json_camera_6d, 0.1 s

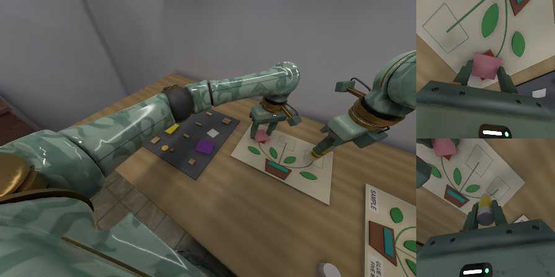R 316 24 382, 1 54 84, 95 -28 16, 29. L 200 -19 532, 1 66 75, -98 16 -13, 55. Base. Head 32 49. Camera 414, 0 -66 -75
{"right": {"position": [0.316, 0.024, 0.382], "rotation": [-0.322, -0.794, 0.516, 0.947, -0.278, 0.163], "gripper": 0.029}, "left": {"position": [0.200, -0.019, 0.532], "rotation": [0.203, 0.734, -0.648, -0.979, 0.156, -0.130], "gripper": 0.055}, "base": [0.000, 0.000, 0.000], "head": [0.551, 0.850]}

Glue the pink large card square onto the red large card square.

{"right": {"position": [0.316, 0.024, 0.382], "rotation": [-0.322, -0.794, 0.516, 0.947, -0.278, 0.163], "gripper": 0.019}, "left": {"position": [0.199, -0.017, 0.533], "rotation": [0.197, 0.737, -0.646, -0.980, 0.152, -0.126], "gripper": 0.070}, "base": [0.000, 0.000, 0.000], "head": [0.550, 0.850]}
